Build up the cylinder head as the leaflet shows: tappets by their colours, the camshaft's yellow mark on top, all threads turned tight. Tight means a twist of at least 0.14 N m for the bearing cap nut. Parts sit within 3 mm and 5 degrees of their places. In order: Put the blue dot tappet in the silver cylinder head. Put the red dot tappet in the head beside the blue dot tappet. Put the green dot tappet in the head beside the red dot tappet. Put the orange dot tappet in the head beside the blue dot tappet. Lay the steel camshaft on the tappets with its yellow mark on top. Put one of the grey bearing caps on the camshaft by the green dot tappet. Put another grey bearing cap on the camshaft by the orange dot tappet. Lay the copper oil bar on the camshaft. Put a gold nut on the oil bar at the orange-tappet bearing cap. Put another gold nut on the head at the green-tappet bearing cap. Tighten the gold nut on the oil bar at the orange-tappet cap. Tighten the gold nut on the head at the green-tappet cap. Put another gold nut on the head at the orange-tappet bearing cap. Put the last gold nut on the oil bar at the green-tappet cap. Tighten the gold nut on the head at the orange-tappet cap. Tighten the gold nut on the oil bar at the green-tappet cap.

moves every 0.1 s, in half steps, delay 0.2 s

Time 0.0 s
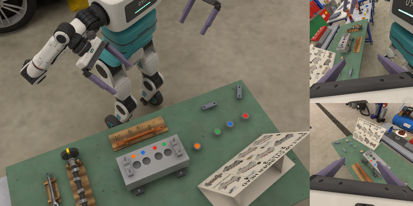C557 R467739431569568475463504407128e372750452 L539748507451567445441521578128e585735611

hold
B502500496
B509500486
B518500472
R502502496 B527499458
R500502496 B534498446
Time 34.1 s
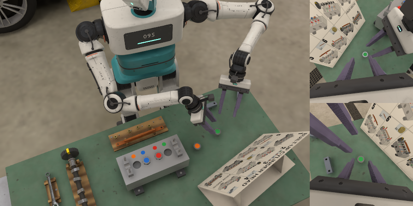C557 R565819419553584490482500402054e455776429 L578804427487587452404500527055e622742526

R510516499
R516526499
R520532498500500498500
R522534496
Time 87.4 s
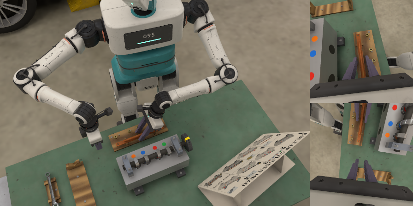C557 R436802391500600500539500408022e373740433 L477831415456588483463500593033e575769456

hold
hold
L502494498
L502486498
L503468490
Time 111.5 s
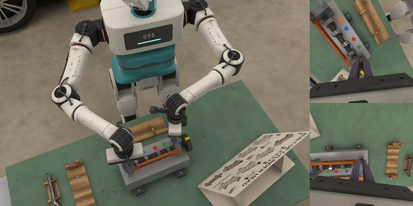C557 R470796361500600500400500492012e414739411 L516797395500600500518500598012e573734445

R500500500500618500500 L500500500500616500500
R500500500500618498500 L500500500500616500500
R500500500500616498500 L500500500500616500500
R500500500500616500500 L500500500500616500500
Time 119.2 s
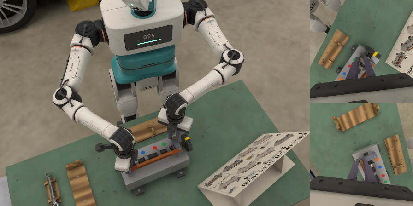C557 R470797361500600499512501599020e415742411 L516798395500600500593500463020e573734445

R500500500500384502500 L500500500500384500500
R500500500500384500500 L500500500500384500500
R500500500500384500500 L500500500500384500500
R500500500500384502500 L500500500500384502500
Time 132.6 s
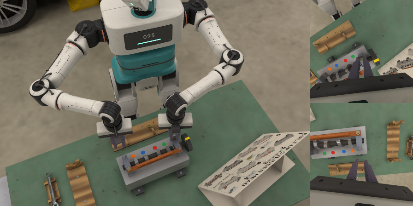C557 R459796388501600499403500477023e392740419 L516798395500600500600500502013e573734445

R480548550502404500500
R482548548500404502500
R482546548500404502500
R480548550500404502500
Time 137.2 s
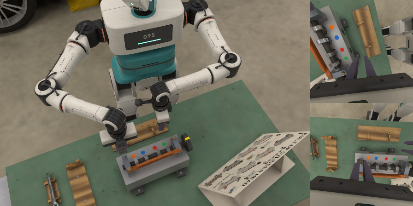C557 R464791377499600501595500533012e400735415 L502803413500600500471500596023e571737444

R502510494 L474536534500396500500e488536501
L474536532500398500500
L474538532500398500500
L474538530500398500500
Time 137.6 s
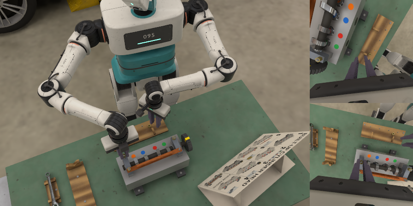C557 R465792374499600500591501542012e402735414 L496811421500600500412500548023e568743444

L476536528500406502500
L480532526500416500500
L485524519500438500500
L491514511500462500500
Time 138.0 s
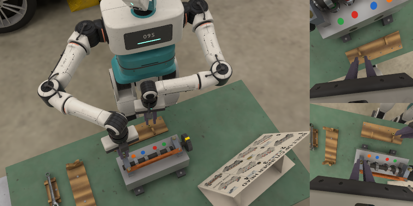C557 R465793374499600500591501542012e402735414 L491819427500600500402500478023e564751444

L496506504500482500500
hold
hold
L502512500500500500500
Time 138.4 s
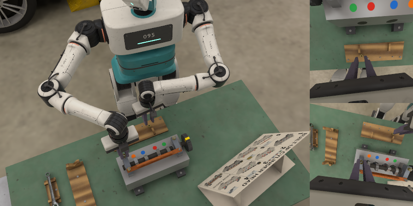C557 R465793374499600500591501542012e402735414 L489822429500600500411500455023e563755445

L502526498
L500540498
L500546500
L500538500
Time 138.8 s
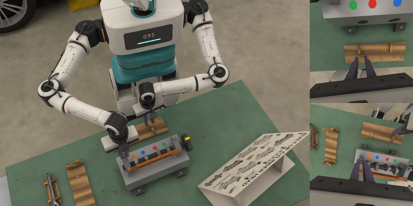C557 R465793374499600500591501542012e402735414 L489826429500600500411500454023e563756445

L500524498
L500512500
hold
hold
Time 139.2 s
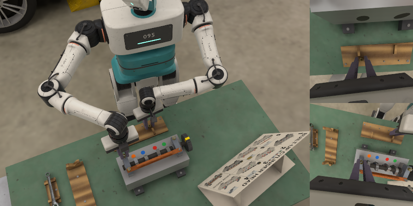C557 R465793374499600500591501542012e402735414 L489833429500600500411500455023e562759446

L500500500500500500477
hold
hold
hold
L500498500
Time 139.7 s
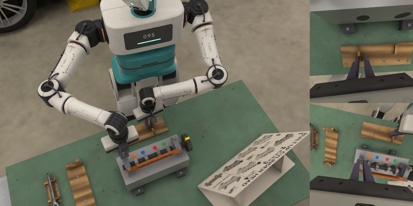C557 R465793374499600500591500542012e402735414 L489833429500600500411500455012e562760446

L500490500
L502480498500498500500
L509466487500488500500
L516450477500478500500
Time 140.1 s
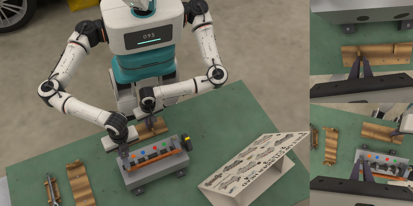C557 R465793374499600500591500542012e402735414 L489832429500600500411500454012e562759446

L527432462500466500500
L536422449500452500500
L543418439500444500500
L545416434500442500500
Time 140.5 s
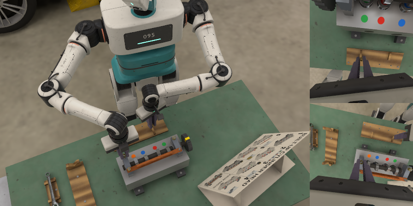C557 R465793374499600500591500542012e402735414 L494819423500600500422500437012e565755445

L545418434500440500500
L545420436500442500500
L547426432500442498500
L551436426500440498500
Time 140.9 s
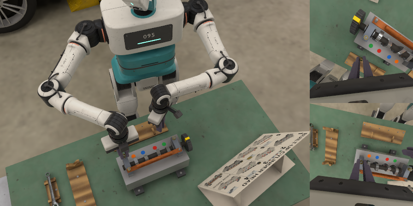C557 R465793374499600500591501542012e402735414 L503801409499600500457500410012e569746445

L554456422500442500500
L554474422500446500500
L549496432498454498500
L538510445498466498500
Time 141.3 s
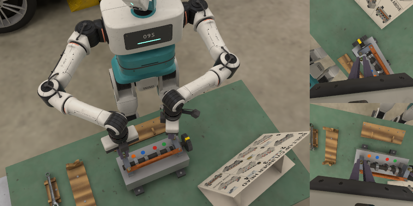C557 R465793374499600500591501542012e402735414 L515789392499600501500501400012e569737443

L524516466498480498500
L511514485498490500500
L504510496
hold
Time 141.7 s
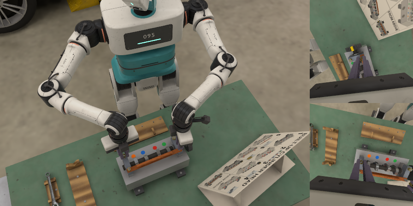C557 R465793374499600500591501542012e402735414 L522791383500600500522500402012e565735442

hold
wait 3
R498502500 L498502498
R498504500500500498500 L498504498500500498500
R498506500 L498506500
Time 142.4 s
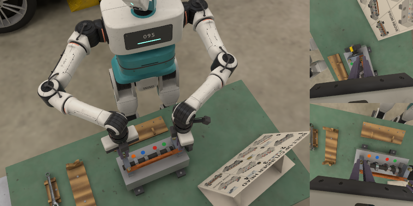C557 R465793374499600500591500542012e402735414 L522792382499600500523500403012e566736442

R500508500 L498508500
R500510500 L500510500
R500510500 L500510500
R500510500 L500510500
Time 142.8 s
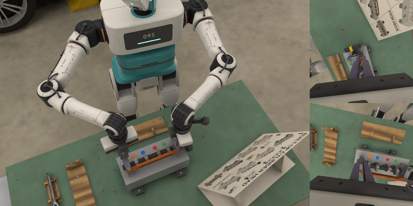C557 R465794374500600500591500542012e402736414 L522793382500600500523500403012e565737442

R500510500 L500510500
R500508500 L500510500
R500508500 L500510500
hold
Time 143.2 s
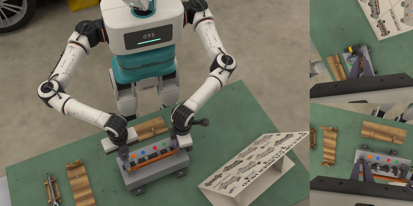C557 R465796374500600500591500542012e402737414 L522795382500600500523500403012e565738442

hold
R500502502500548500500 L500504500500548500500
R500502500500596500500 L500504500500596500500
R500502500500612500500 L500504500500614500500
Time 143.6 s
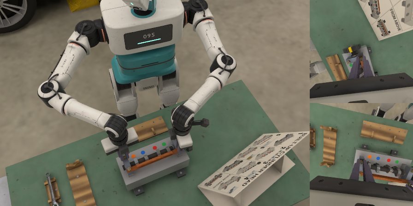C557 R465797374500600500593500538012e402737414 L522796382500600500519500402012e565738442

R500502500500614500500 L500504500500614500500
R500502500500616500500 L500504500500616500500
R500502500500616500500 L500504500500616500500
R500502502498614498500 L500504500500616500500
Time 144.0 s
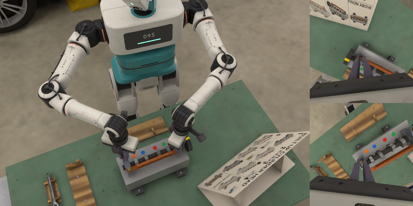C557 R465797374500600500590500456012e402738414 L522796382500600500440500420012e566737442

R500502502498614498500 L500504500500616500500
R500502502500614500500 L500504500500616500500
R500502502502614500500 L500504500500616500500
R500502502500616498500 L500504500500616500500
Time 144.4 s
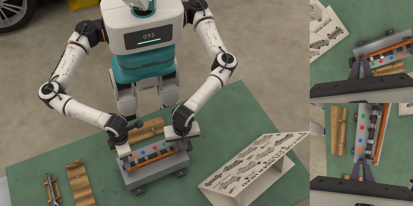C557 R465797374500600499525499403012e402739414 L522796382500600500400500494012e566736442

R500502502500616498500e498498500 L500504500500616500500
R500502502500614498500 L500504500500616500500
R500502502500614500500 L500504500500616498500
R500502502500614500500 L500504500500616498500
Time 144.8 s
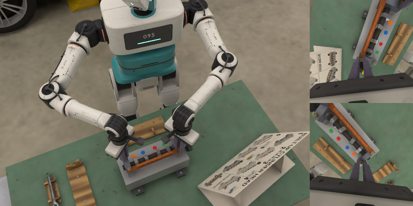C557 R465797374500600500443500418012e402739414 L522796382500600500430500572012e566735443

R500502502500616498500 L500504500500616500500
R500502502500616498500 L500504500500616500500
R500502502500614498500 L500504500500616500500
R500502502502614500500 L500504500500616500500
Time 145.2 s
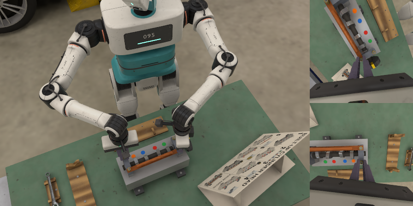C557 R465797374500600499400500490012e402740414 L522796382500600500509500600012e566734442

R500502502502614500500 L500504500500616500500
R500502502500614498500 L500504500500616500500
R500502502500616498500 L500504500500616498500
R500502502500616498500 L500504500500616498500
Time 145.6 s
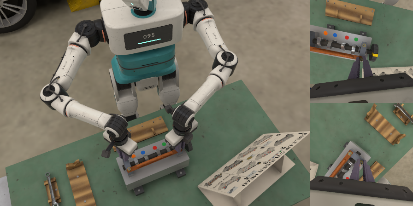C557 R465797374500600500427500569012e402741414 L522796382500600500581500558012e566734443

R500502502500606500510 L500504500500608500510
R500502502502566500508 L500504500500568500508
R500502502502524500500 L500504500500526500500
hold
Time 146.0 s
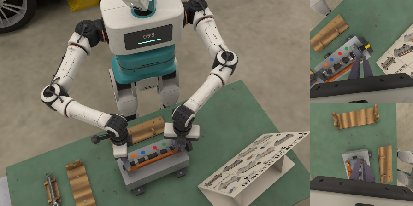C557 R465797374500600499492501600012e403743415 L522796382500600500599500489012e566733443

R500500498500492500500 L500502498500492500500
R500500498500452500500 L500500500500452500500
R500500500500408500500 L500498500500408500500
R500500500500388500500 L500498500500388500500
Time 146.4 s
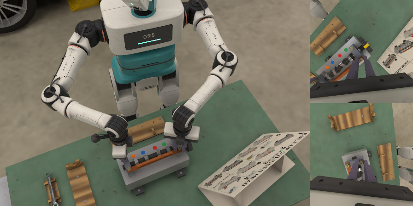C557 R465797374500600500496500600020e403743415 L522797382500600500599500485020e566733443

R500500500500384500500 L500500500500384500500
R500498500500382500500 L500500500500384500500
R500498500500382500500 L500500500500384500500e498510500
R500500500500384500500 L500500500500384500500
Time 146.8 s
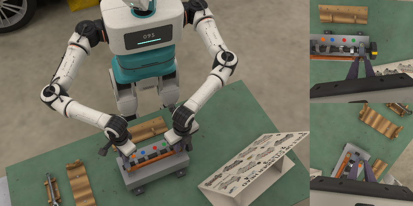C557 R465797374500600500424500565020e402742415 L522797382500600500578500562020e566733443

R500500500500384500500 L500502500500384500500
R500500500500384500500 L500500500500382500500
R500500500500384500500 L500500500500382500500
R500500500500384500500 L500500500500384500500
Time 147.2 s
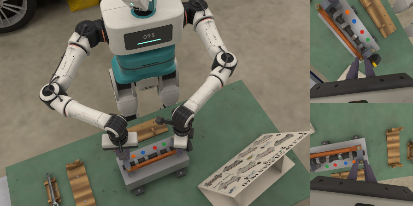C557 R465797374500600500401500483020e402741415 L522797382500600500503500600020e566735442

R500500500500384502500 L500500500500384500500
R500500500500384502500 L500500500500384500500
R502500500500384500500 L500500500498384500500
R500500500502384500500 L500500500498384500500
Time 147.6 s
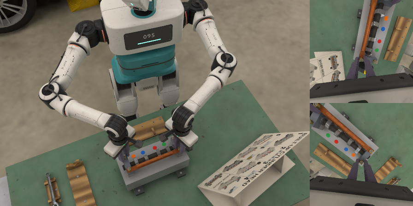C557 R465797374500600500440500420020e402740415 L522797382500600500432500574020e566735442

R500500500502382502500 L500498500500384500500
R500500500500382500500 L500498500500384500500
R500500500500384500500 L500500500500384500500
R500500500500384500500 L500500500500384500500
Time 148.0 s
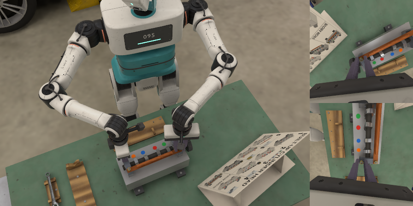C557 R465797374500600500534500406020e402739414 L522796382500600500401500485020e566736442

R500500500500384500500e502488498 L500500500500384500500
R500500500500384502500 L500502500500384500500e498510500
R500498500500384502500 L500500500500384500500
R500500500500384500500 L500500500500382500500
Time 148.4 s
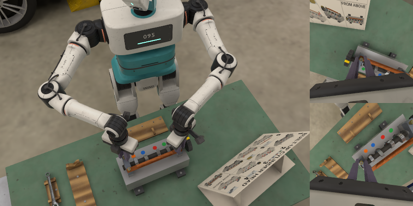C557 R465797374500600500590500455020e401738414 L522796382500600500439500421020e566736442

R500498500500392500480 L500498500500390500480
R500500500500432500500 L500500500500432500500
L500500500500476500500
R500500500500496500500
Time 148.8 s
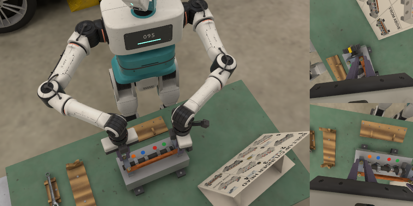C557 R465797374500600500590500544020e401737415 L522796382500600500526500403020e566738442

hold
R500500500
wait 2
R500500500500548500500 L500500500500548500500
R500500500500598500500 L500502500500598500500
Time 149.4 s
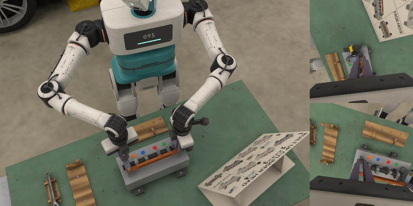C557 R465797374500600500588500548012e401737414 L522796382500600500530500405012e566738442

R500500500500616500500 L500502500500616500500
R500500500500616500500 L500502500500616500500
R500500500500616498500 L500502500500616500500
R500500500500616498500 L500502500500616500500
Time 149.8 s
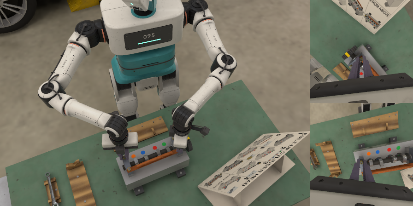C557 R465797374500600500600500492012e402738414 L522796382500600500473500404012e566737442

R500500500500616498500 L500502500500616500500
R500500500500616500500 L500502500500616500500
R498500500500616500500 L500502500500616500500
R498500500498616500500e494498502 L500502500500616500500
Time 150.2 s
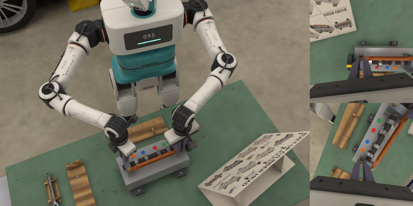C557 R465797374500600500559500419012e402739414 L522796382500600500409500458012e566736442

R498500502498618500500 L500502500500616500500
R498500502500618500500 L500502500500618500500
R498500502500616500500 L500502500500618500500
R498500502500616500500 L500502500500616500500
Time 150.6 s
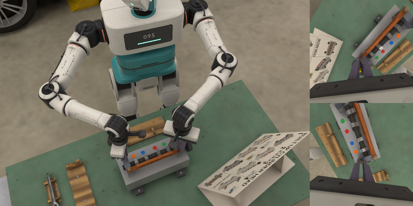C557 R465797374500600500486500401012e402739414 L522797382500600500405500532012e566735442

R498500502500616500500 L500502500500616500500
R500500502500616500500 L500502500500616500500
R500500502500616500500 L500502500500616500500
R500500502500616500500 L500502500500616500500
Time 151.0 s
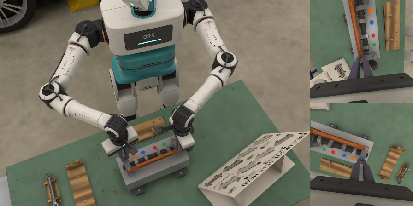C557 R465797374500600500410500457012e402740414 L522797382500600500475500597012e566734442

R500500502500616498500 L500502500500616500500
R500500502500616498500 L500502500500616500500
R500500502500616500500 L500502500500616500500
R500500502500616500500 L500502500500618500500
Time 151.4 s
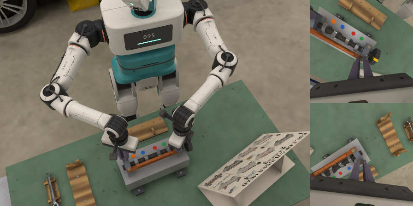C557 R465797374500600500409500541012e402741414 L522797382500600500558500582012e566734442

R500500502500616500500e502502500 L500502500500618500500
R500500502500608500510 L500502500500608500510
R500500502500568500508 L500502500500568500508
R500500502500526500500
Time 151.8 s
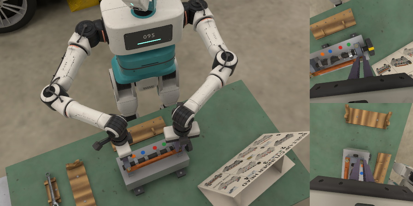C557 R465797374500600500473500596012e403743415 L522797382500600500600500508012e566733442

L500500500500504500500
R500500500500492500500 L500498500500492500500
R500502498500450500500 L500498500500450500500
R500500498500408500500 L500500498500408500500
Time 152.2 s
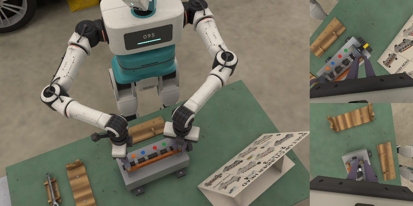C557 R465797374500600500504500600022e403743415 L522797382500600500597500478020e566733442

R500500500500388500500 L500500500500388500500
R500500500500384500500 L500500500500384500500
R500500500500382500500e498496500 L500500500500384500500e500510500
R500500500500382500500 L500500500500384500500
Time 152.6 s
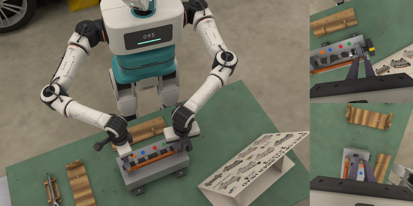C557 R465797374500600500449500586020e402742415 L522797382500600500594500534020e566733442

R500500500500384502500 L500500500500384500500
R500500500500384502500 L500500500500384500500
R502500500500384500500 L500500500500382500500
R500500500500384500500 L500500500500382500500
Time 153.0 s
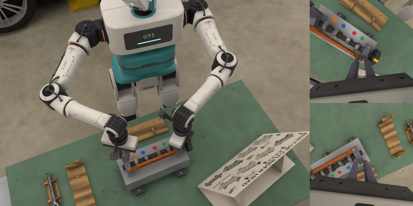C557 R465797374500600500401500516020e402741415 L522797382500600500535500594020e566735442

R500500500500384500500 L500500500500384500500
R500500500500384500500 L500500500500384500500
R500500500500384502500 L500500500500384500500
R500500500500384502500 L500500500500384500500
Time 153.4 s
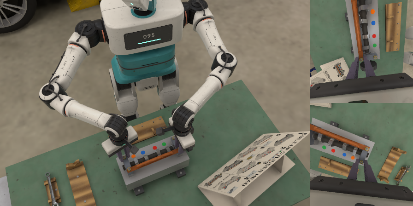C557 R465797374500600500424500435020e402740415 L522797382500600500450500587020e566735442

R500500500502384500500 L500500500500384498500
R500500500502384500500 L500500500500384498500
R500500500500384500500 L500500500500384500500
R500500500500382502500 L500500500498384500500
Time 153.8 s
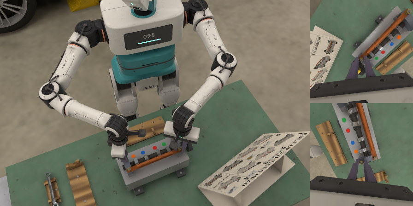C557 R465797374500600500501500400020e402739414 L522797382500600500402500518020e566736442

R500500500500382502500 L500500500500384500500
R500500500500384500500 L500502500500384500500
R500500500500384500500 L500502500500384500500e498514500
R500500500500384502500 L500500500500384500500
